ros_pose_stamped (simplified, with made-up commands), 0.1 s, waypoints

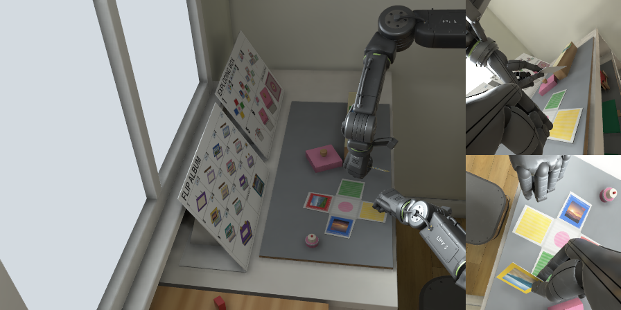R 422 -43 867, -24 -73 -64, 32 57 -76, 0, tips 13 32 105, 14 41 105, 6 37 55, -9 35 49, -18 34 45. L 365 73 826, 25 -32 -91, -58 71 -41, 0, tips 17 -37 67, 14 -40 105, 5 -37 63, -9 -34 55, -19 -32 50. Base. Camera 391 1156 1901, 26 -73 -63, -96 -25 -10
right_pose: {position: {x: 0.4220, y: -0.0434, z: 0.8672}, orientation: {x: -0.199, y: -0.884, z: 0.422, w: 0.041}}
right_gripper: {position: 0.0000}
right_thumb: {thumb_x: 0.0128, thumb_y: 0.0318, thumb_z: 0.1047}
right_index: {index_x: 0.0144, index_y: 0.0406, index_z: 0.1046}
right_middle: {middle_x: 0.0056, middle_y: 0.0371, middle_z: 0.0553}
right_ring: {ring_x: -0.0086, ring_y: 0.0348, ring_z: 0.0493}
right_little: {little_x: -0.0184, little_y: 0.0344, little_z: 0.0448}
left_pose: {position: {x: 0.3652, y: 0.0734, z: 0.8262}, orientation: {x: -0.327, y: 0.922, z: -0.197, w: 0.068}}
left_gripper: {position: 0.0000}
left_thumb: {thumb_x: 0.0174, thumb_y: -0.0373, thumb_z: 0.0672}
left_index: {index_x: 0.0145, index_y: -0.0400, index_z: 0.1046}
left_middle: {middle_x: 0.0051, middle_y: -0.0368, middle_z: 0.0628}
left_ring: {ring_x: -0.0086, ring_y: -0.0336, ring_z: 0.0552}
left_little: {little_x: -0.0189, little_y: -0.0324, little_z: 0.0500}
base: {forward: 0.0000, left: 0.0000, turn_left: 0.000}

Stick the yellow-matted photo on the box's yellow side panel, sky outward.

right_pose: {position: {x: 0.4176, y: -0.0220, z: 0.8475}, orientation: {x: -0.430, y: -0.790, z: 0.413, w: 0.141}}
right_thumb: {thumb_x: 0.0136, thumb_y: 0.0401, thumb_z: 0.1022}
right_index: {index_x: 0.0149, index_y: 0.0372, index_z: 0.1037}
right_middle: {middle_x: 0.0056, middle_y: 0.0371, middle_z: 0.0551}
right_ring: {ring_x: -0.0080, ring_y: 0.0342, ring_z: 0.0489}
right_little: {little_x: -0.0181, little_y: 0.0344, little_z: 0.0450}
left_pose: {position: {x: 0.3660, y: 0.0729, z: 0.8263}, orientation: {x: -0.322, y: 0.925, z: -0.192, w: 0.067}}
left_thumb: {thumb_x: 0.0182, thumb_y: -0.0377, thumb_z: 0.0680}
left_index: {index_x: 0.0139, index_y: -0.0416, index_z: 0.1050}
left_middle: {middle_x: 0.0051, middle_y: -0.0368, middle_z: 0.0627}
left_ring: {ring_x: -0.0086, ring_y: -0.0329, ring_z: 0.0559}
left_little: {little_x: -0.0185, little_y: -0.0321, little_z: 0.0506}
base: {forward: 0.0000, left: 0.0005, turn_left: 0.000}
